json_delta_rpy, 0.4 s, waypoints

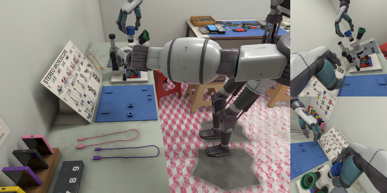R 762 -32 1124, 5 -2 -100, 86 51 4, 58, tips 22 18 153, 34 97 154, 9 97 154. L 786 238 1025, 21 -37 -91, -45 79 -42, 47, tips 21 -24 153, 34 -92 155, 9 -92 154. Base. Camera 718 980 1478, -3 -76 -65, -100 4 -1

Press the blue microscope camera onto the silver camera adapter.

{"right": {"position": {"x": -2.1, "y": -0.8, "z": 28.9}, "grip": 0.65, "thumb": {"thumb_x": 0.0, "thumb_y": -10.6, "thumb_z": 0.0}, "index": {"index_x": 0.0, "index_y": 10.8, "index_z": 0.0}, "middle": {"middle_x": 0.0, "middle_y": 10.8, "middle_z": 0.0}}, "left": {"thumb": {"thumb_x": -0.1, "thumb_y": -0.1, "thumb_z": 0.0}, "index": {"index_x": 0.0, "index_y": -0.7, "index_z": 0.0}}, "base": {"forward": 0.1, "left": 0.0, "turn_left": 0.0}}
